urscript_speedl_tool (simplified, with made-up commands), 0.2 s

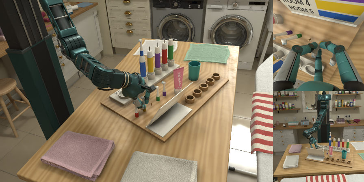R -17 579 731, 30 93 22, -83 37 -41, 8, tips 0 -12 153, 11 7 153, -10 6 153. Base. Camera 635, -5 58 82, 100 8 0

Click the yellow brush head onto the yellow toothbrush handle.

speedl(in_tool([0.000, 0.000, 0.000, 0.00, 0.00, 0.00]), a=5)
rq_move(255)
set_thumb([0.000, 0.055, -0.031])
set_index([-0.070, -0.038, -0.043])
set_middle([0.071, -0.040, -0.046])
set_base([0.000, 0.000, 0.00])
